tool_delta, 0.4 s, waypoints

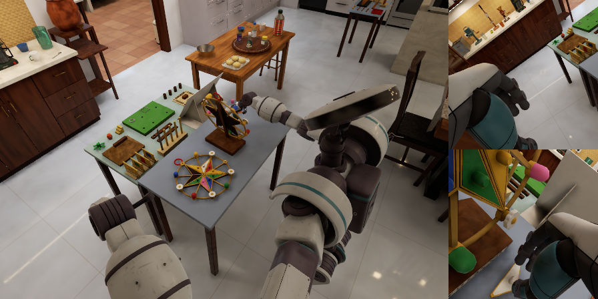R 21 1227 1472, -4 100 1, -94 -4 34, 24, tips 21 36 153, 34 80 155, 9 80 154. L -346 752 409, -3 100 2, 79 4 -62, 50, tips 21 -23 153, 34 -93 155, 9 -93 155. Base. Camera 2085, -1 71 70, 100 2 0

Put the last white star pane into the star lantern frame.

R501498532500500500501t500500500i500500500m500499501 L500500500500500500501t500500500i500500500m500500500 B500500500
